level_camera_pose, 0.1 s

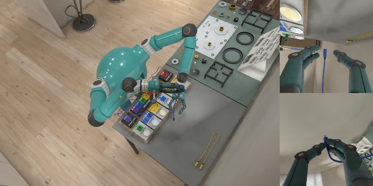R 70 856 479, 99 11 -9, -7 95 31, 3, tips 0 -10 144, 12 8 146, -12 10 146. L 66 1346 573, -23 54 -81, 96 0 -27, 35, tips 0 27 145, 12 -25 147, -12 -26 147. Base. Camera 1475, -12 87 48, 99 13 0
R517714370599511491493595531003t500500500i500500500m500500500 L516837393477554419596500473035t500500500i500500500m500500500 B500500500

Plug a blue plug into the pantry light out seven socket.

R517714370599511491493595531000t500515492i500489495m500487494 L516837393477554419596500473036
